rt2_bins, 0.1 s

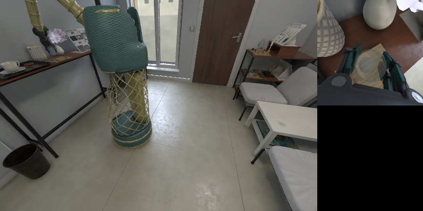R 492 -688 1104, -11 -56 -82, -98 19 1, 55. Base. Camera 390 1241 1409, -46 -66 -60, -81 59 -3

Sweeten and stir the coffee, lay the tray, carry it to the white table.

0 144 138 129 128 128 132 152 128 128 128
